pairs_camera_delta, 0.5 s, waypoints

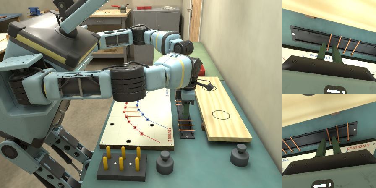R 183 82 969, 2 89 45, -8 45 -89, 21. L 201 -26 1182, 2 89 45, -8 45 -89, 21. Base. Camera 1406, -2 -89 -45

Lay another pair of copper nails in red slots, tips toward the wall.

R: position x=+3 y=+7 z=+3 rotation rx=-0.1 ry=+0.2 rz=-0.3 | L: position x=+3 y=+7 z=+3 rotation rx=+0.0 ry=+0.1 rz=-0.3 | base forward=+0 left=+0 turn_left=+0.0
